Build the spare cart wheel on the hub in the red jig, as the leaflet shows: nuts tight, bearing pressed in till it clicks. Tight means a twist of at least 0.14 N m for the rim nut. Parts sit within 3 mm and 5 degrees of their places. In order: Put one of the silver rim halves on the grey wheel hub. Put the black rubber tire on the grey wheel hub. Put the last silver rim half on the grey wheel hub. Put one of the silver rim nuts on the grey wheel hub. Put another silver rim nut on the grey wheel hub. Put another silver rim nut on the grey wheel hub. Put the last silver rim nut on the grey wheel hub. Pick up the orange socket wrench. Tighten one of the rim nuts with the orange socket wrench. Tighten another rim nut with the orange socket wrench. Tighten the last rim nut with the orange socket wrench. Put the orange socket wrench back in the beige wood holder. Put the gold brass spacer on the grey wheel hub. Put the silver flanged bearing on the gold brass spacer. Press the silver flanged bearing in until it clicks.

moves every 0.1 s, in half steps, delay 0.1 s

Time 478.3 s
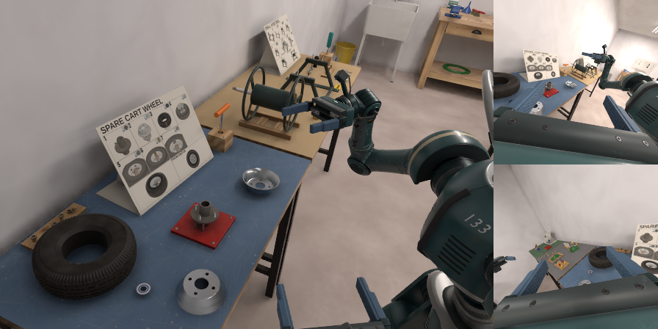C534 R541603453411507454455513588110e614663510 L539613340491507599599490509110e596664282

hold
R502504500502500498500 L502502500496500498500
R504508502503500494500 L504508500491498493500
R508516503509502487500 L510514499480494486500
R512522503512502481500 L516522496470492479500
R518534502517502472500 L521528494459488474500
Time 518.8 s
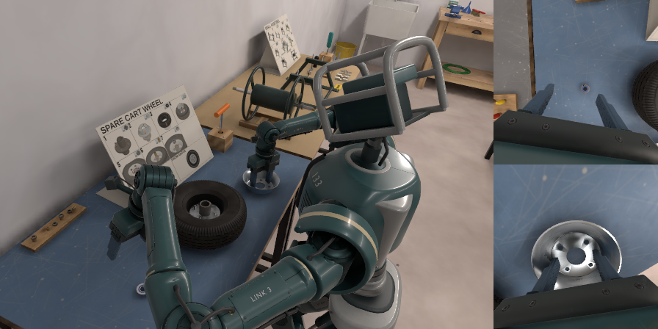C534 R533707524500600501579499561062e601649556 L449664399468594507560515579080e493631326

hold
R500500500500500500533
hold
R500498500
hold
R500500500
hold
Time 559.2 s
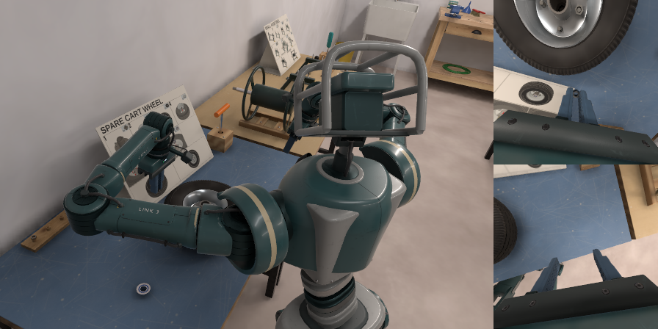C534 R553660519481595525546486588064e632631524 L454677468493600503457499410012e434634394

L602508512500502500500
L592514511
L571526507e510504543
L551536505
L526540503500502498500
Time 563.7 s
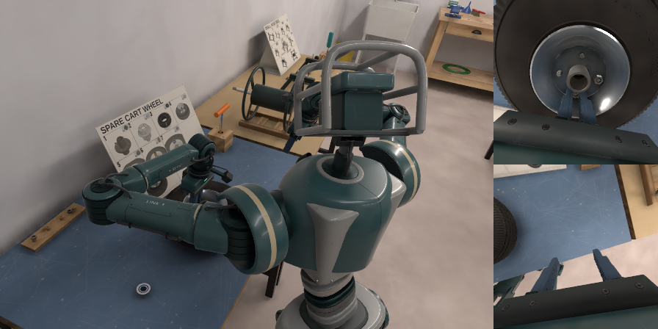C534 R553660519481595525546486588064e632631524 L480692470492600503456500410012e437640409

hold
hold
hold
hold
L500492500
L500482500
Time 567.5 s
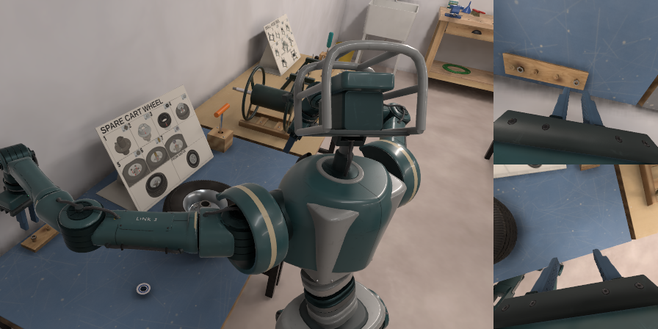C534 R553660519481595525546486588064e632631524 L373691437493600502462499408023e434638387

L498512500
L498522500
L498528502
L498536500
L500538500
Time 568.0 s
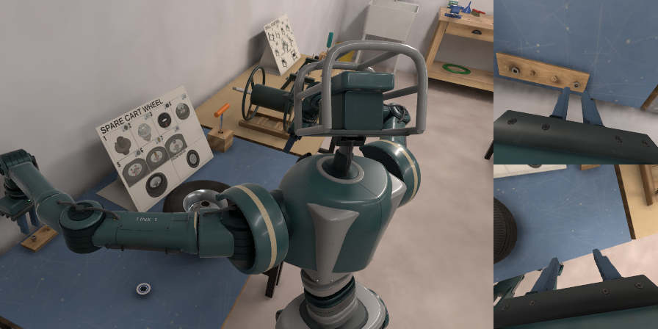C534 R553660519481595525546486588064e632631524 L373695438493600502462499408023e434639387

L500534500
L500528500
L500518500
L500512500
hold
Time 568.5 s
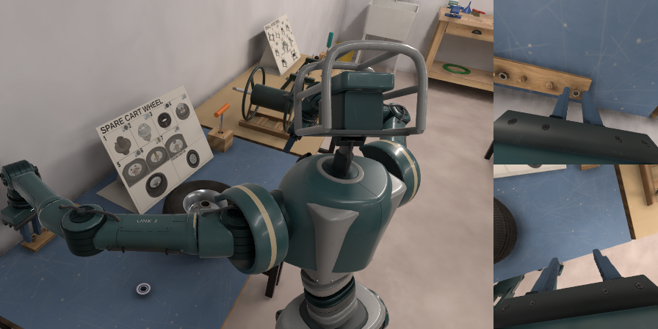C534 R553660519481595525546486588064e632631524 L373703437493600502462499408023e434642388

hold
hold
L500500500500502500477
hold
hold
hold
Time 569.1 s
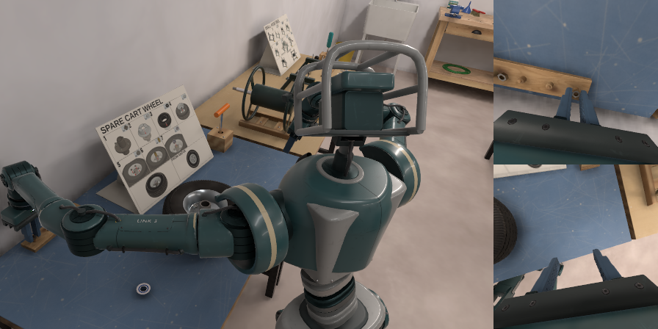C534 R553660519481595525546486588064e632631524 L372703438493600502461499408013e434642388

hold
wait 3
L500492500
L500482500
L504466502
L512456503
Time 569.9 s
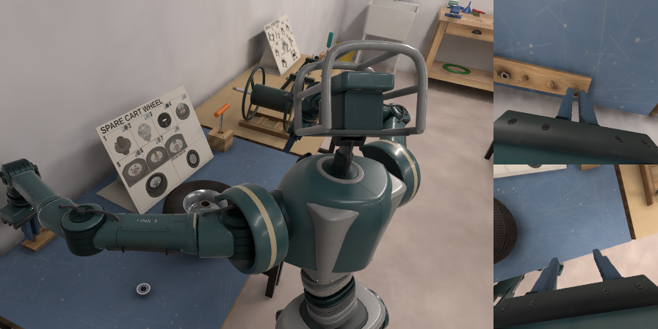C534 R553660519481595525546486588064e632631524 L373701438493600502461499408012e434642388

L529450507
L549452509
L572458517
L591466521500502498500
L601472524
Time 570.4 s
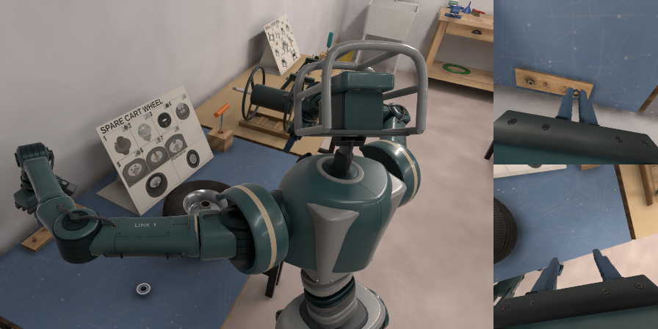C534 R553660519481595525546486588064e632631524 L385689440493600502461499408012e434638380

L607472523500502498500
L609472525
L607474525500502498500e501488486
L609474525
L609474525500502498500
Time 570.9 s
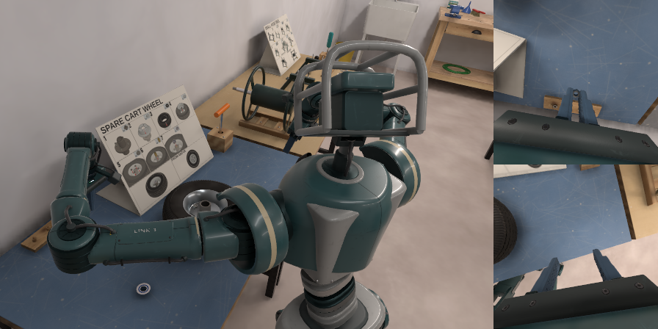C534 R553660519481595525546486588064e632631524 L412682446493600502459499409012e435636372

L609476525
L609480527500502498500
L609488527
L611494525500504498500
L613500525
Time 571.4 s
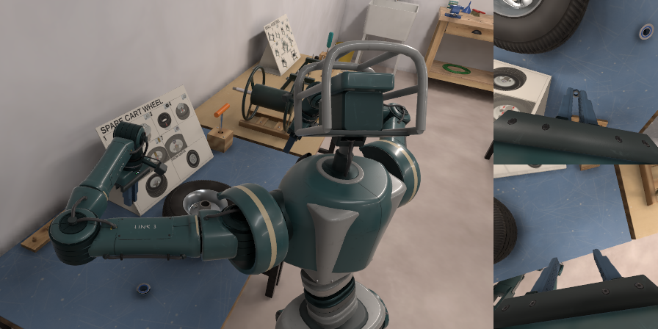C534 R553660519481595525546486588064e632631524 L440677453492600502458499409012e434635376

L609502525e494496555
L609504525500502498500e497496565
L611504527e500496574
L611506525e504500582
L609504525500502500500e511496587
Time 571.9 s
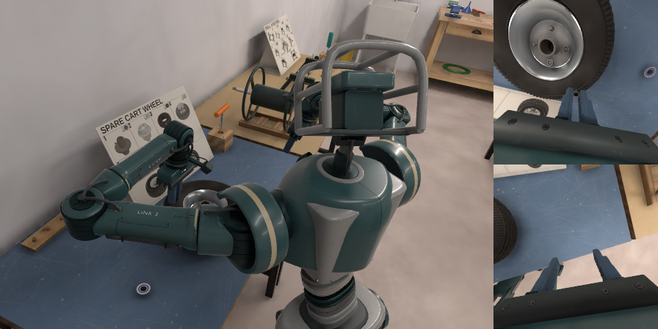C534 R553660519481595525546486588064e632631524 L469678459493600503456499410012e434634391

L603508524
L595512522500502500500
L574524517500502498500
L551534511
L529540505
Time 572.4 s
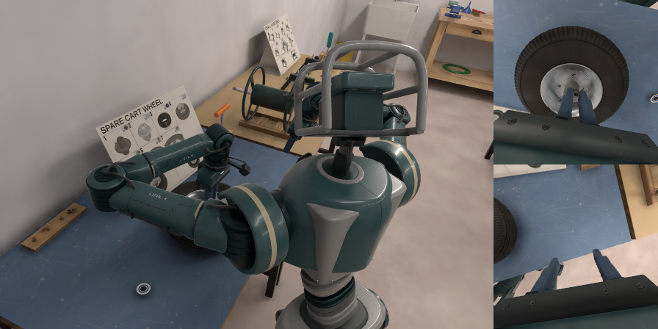C534 R553660519481595525546486588064e632631524 L492682464492600503455499411012e438635413

L512542503
L502534502
L500522500
L500510500
L500504500
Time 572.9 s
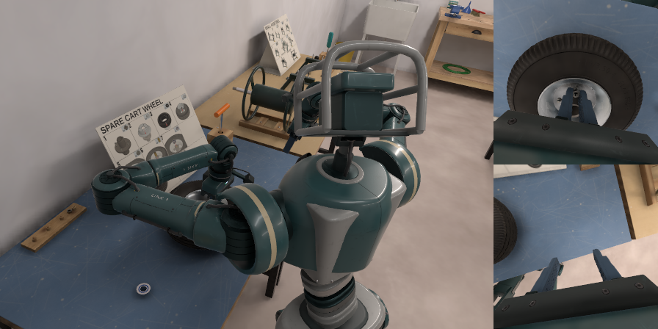C534 R553660519481595525546486588064e632631524 L495690465493600503455499411012e439640416

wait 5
L500502498
L502504496502502500500
L502506496
L500508498
L500510500
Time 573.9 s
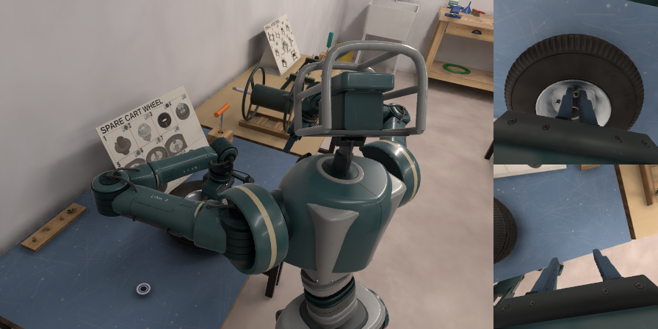C534 R553660519481595525546486588064e632631524 L495691464493600504454500411012e439640416

L500510500
L500500500
hold
hold
hold
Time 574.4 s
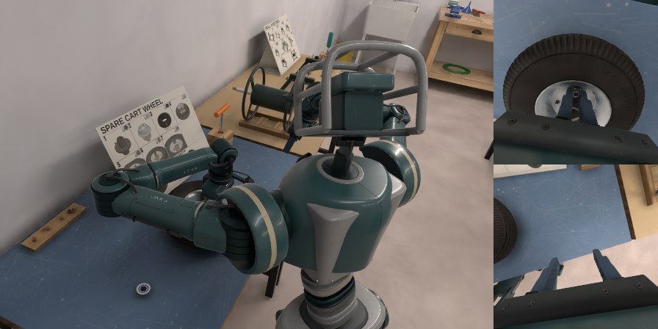C534 R553660519481595525546486588064e632631524 L495691464493600504454500411012e439641415

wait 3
L500498500
L500496500
hold
L500500498498498502500
L500506498
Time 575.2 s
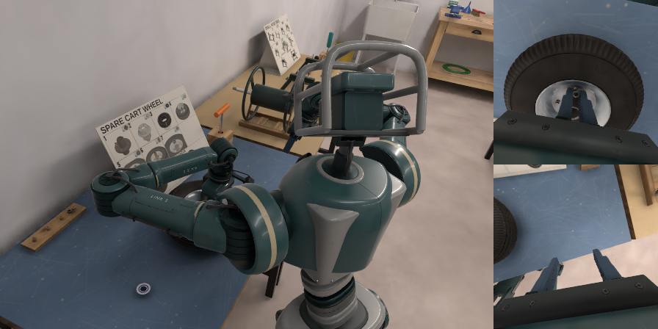C534 R553660519481595525546486588064e632631524 L495691464493600504454500411012e439640415

L500510500
L500512500
L500500500
hold
hold
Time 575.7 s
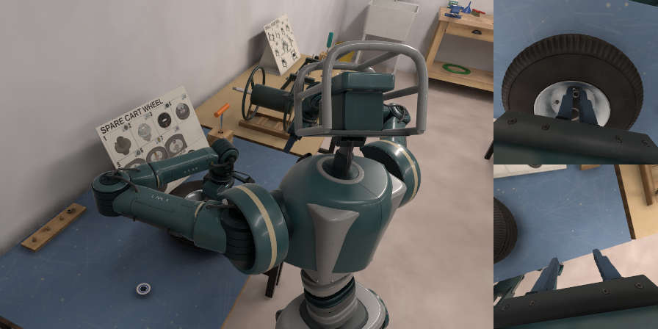C534 R553660519481595525546486588064e632631524 L495691464492600503455499411012e439641416

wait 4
L500498500
L500496502
L500496502502502498500
L502500502
L500506500
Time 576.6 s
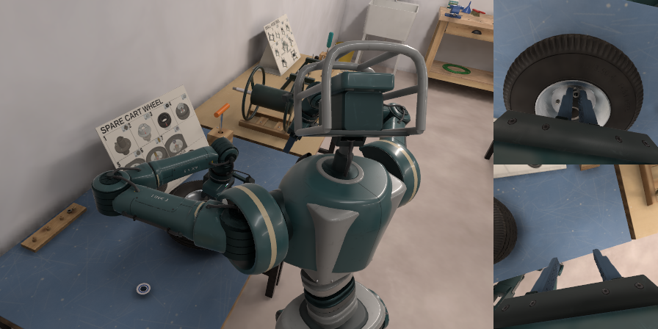C534 R553660519481595525546486588064e632631524 L495691464492600503454499411012e439640416

L500510500
L500510500
L500500500
hold
hold
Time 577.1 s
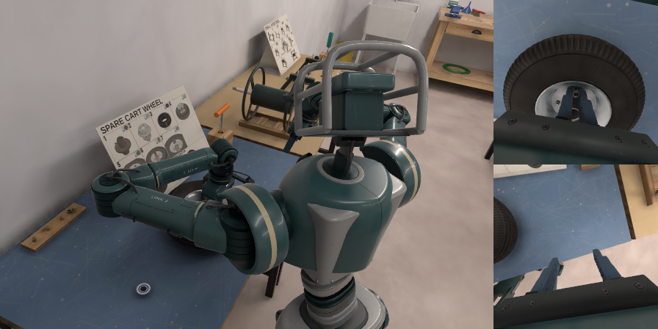C534 R553660519481595525546486588064e632631524 L495691464493600504454500411012e439641416

hold
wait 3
L500498500
L500496500
L498496500
L498500500498498500500
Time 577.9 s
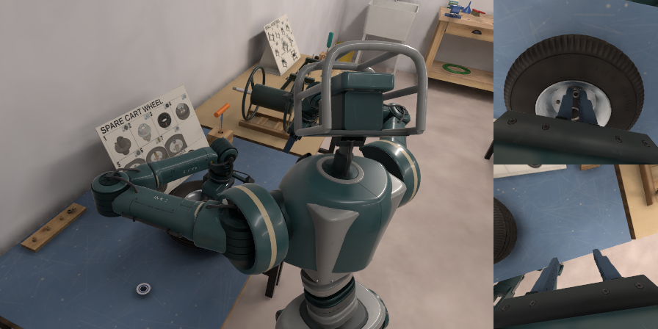C534 R553660519481595525546486588064e632631524 L495691464493600504454500411012e439641416

L498506500
L500510500
L500510500
L500500500
hold
hold
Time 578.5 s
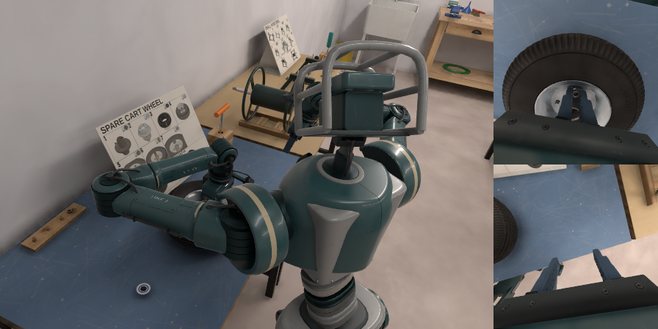C534 R553660519481595525546486588064e632631524 L495691464493600503455499411012e439641416

hold
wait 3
L500498500
L500496500
L500496502502502502500
L500500502
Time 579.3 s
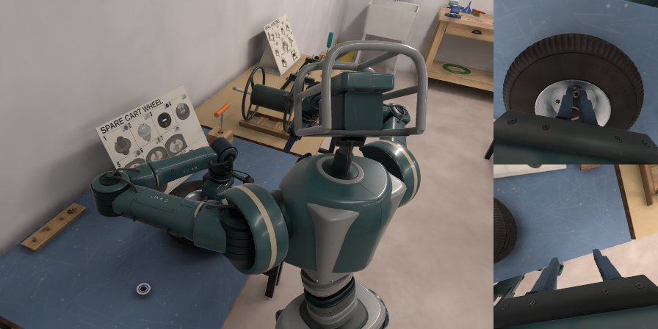C534 R553660519481595525546486588064e632631524 L495691464493600503455499411012e439641416

L500506502
L500510500
L500510500
L500508500
L500506500
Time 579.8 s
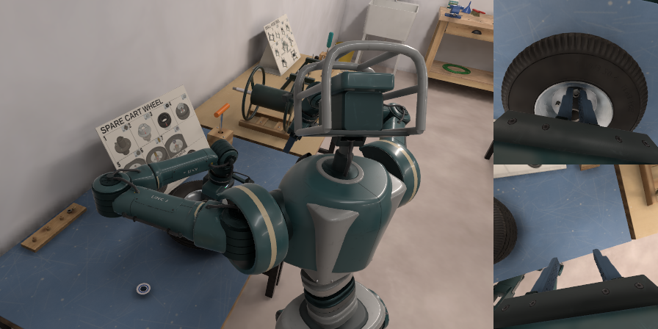C534 R553660519481595525546486588064e632631524 L495692465492600504454500411012e439641416

hold
hold
L500502498500500500510
L500502498500500500505
hold
hold
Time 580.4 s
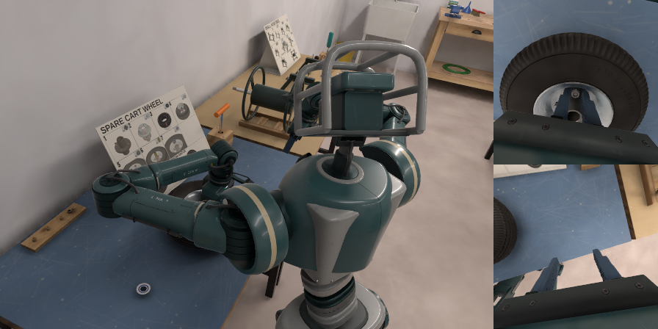C534 R553660519481595525546486588064e632631524 L495693464492600504454500411017e439642416

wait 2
L500492500
L498484500
L498468502
L498456500
L488450499500494500500
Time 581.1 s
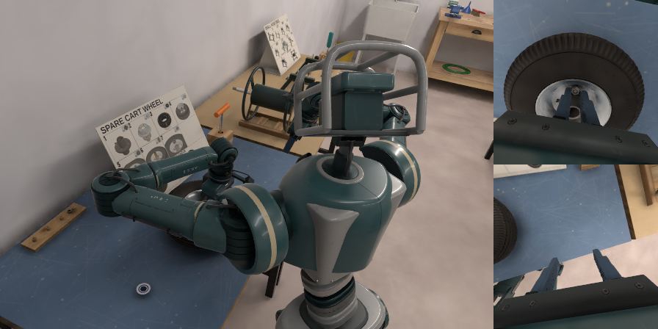C534 R553660519481595525546486588064e632631524 L495690464492600504454500411017e439640416

L469452495500488498500
L443464492500480498500
L420480488500474498504
L400492486500466498500
L386500484502460498505
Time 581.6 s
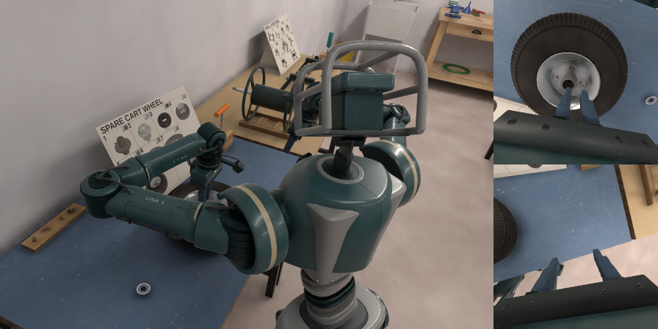C534 R553660519481595525546486588064e632631524 L484679463493600503466500406020e436635407

L378504482502458498500
L378506482502458498503
L380504484500458498500
L380504482500458498503
L380504482500460498500e502496458
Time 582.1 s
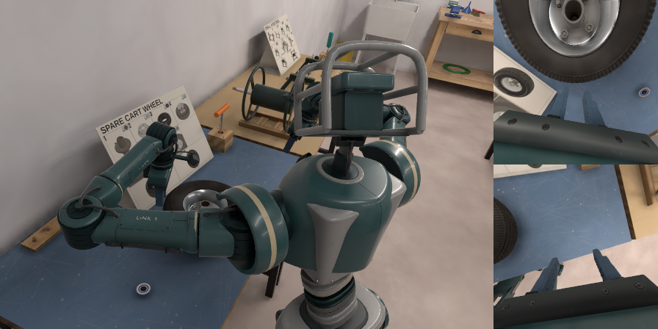C534 R553660519481595525546486588064e632631524 L453680459495600502503502400028e434637386

L380506482500460498504e501492470
L380506486500458498500
L382508490500458498503
L384514502500458500500
L389524513500458500504
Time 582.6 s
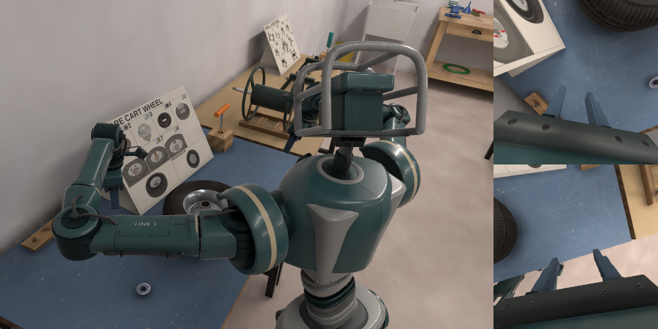C534 R553660519481595525546486588064e632631524 L422681455498600500539501408038e434636380

L392536529500458500500
L398542541500460500503
L410540543500464500500
L426536540500470500503
L447528530498478500500
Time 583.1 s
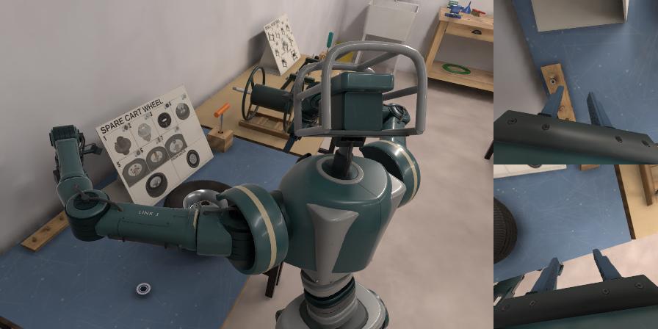C534 R553660519481595525546486588064e632631524 L395690461500600499569499428045e434638397

L468518519498486502500
L485508512
L495502507500498502500
hold
L500500502
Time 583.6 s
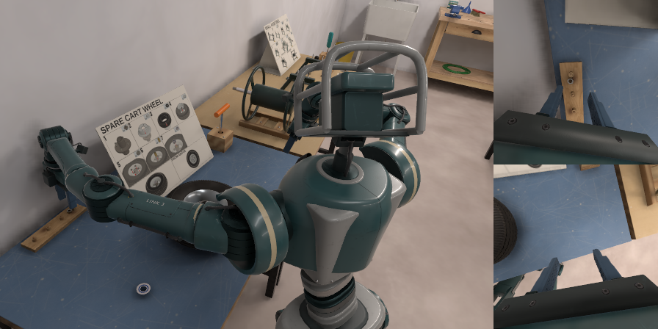C534 R553660519481595525546486588064e632631524 L387694465500600498578499437048e437639410

hold
hold
hold
L500508500502502500500
L500516500
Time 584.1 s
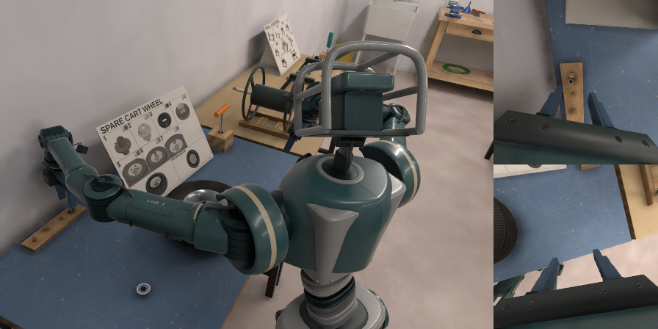C534 R553660519481595525546486588064e632631524 L387694466500600499578499437048e437639410

L500530500500504500500
L500540502
L500544502
L500538500
L500526500
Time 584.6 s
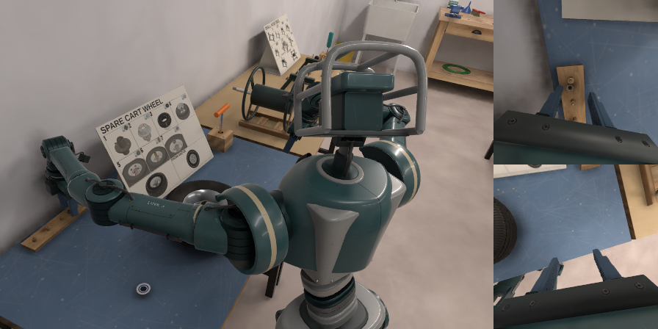C534 R553660519481595525546486588064e632631524 L387702466500600499576499435048e438643411

L500516500
hold
L500502500
L500500500500500500460
L500500500500500500460
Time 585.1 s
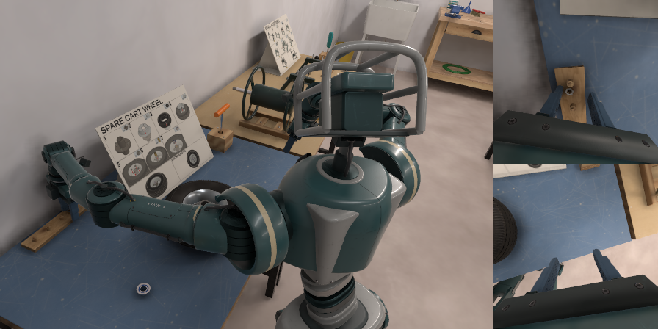C534 R553660519481595525546486588064e632631524 L387705466500600499576499435048e438644411

L500500500500500500460
L500500500500500500462
L500500500
hold
hold
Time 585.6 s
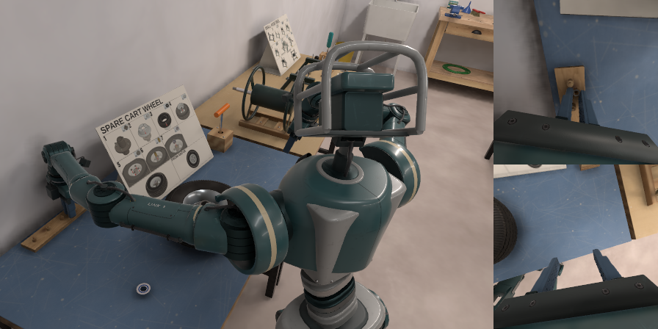C534 R553660519481595525546486588064e632631524 L387705466500600499576499435013e438645411

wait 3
L500492500
L500482500
L504464498
L510450497
L521438492500498500500
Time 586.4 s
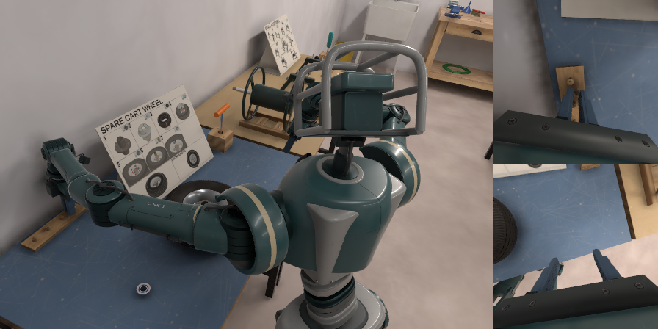C534 R553660519481595525546486588064e632631524 L387702466500600499576499435012e437643410

L537430486500496500500
L556428476500494500500
L572426473500492498500
L579430470500492498500
L584434473500492498500
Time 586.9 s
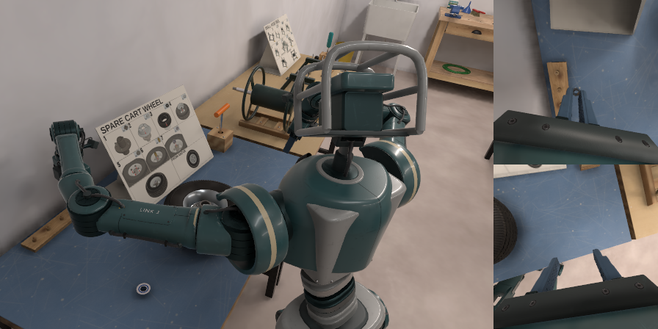C534 R553660519481595525546486588064e632631524 L398684461499600499579501438012e434637395

L589446481500492498500
L596460492500492498500
L601480506500490498500
L606494517500490498500e500496504
L609506523500492498500e499498514
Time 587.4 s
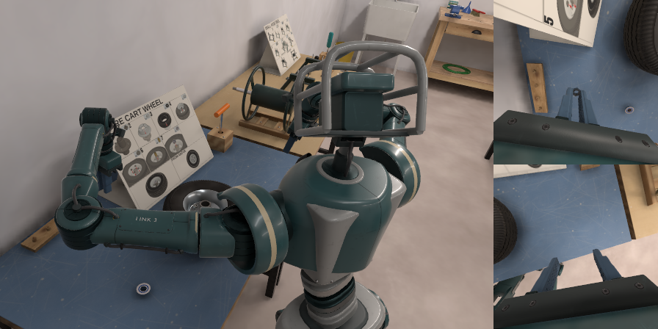C534 R553660519481595525546486588064e632631524 L421672458498600500583501445012e434634385

L611510527500492498500e500496524
L612512529500492498500e500502536
L612510529500492498500
L611512527500492498500
L609512527500490498500
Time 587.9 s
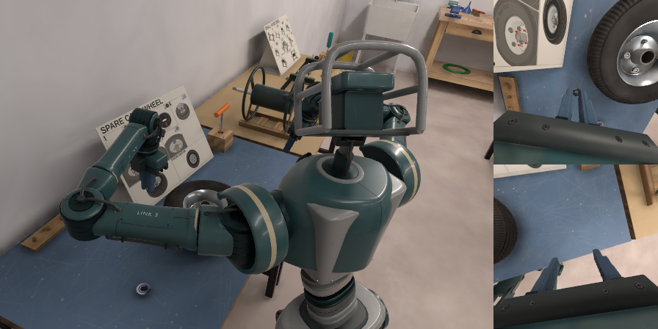C534 R553660519481595525546486588064e632631524 L450674464499600500587501451012e434634392

L612512529500490498500
L609512527500492498500
L605516525500492498500
L593518523500492500500e519502566
L574528521e518504554
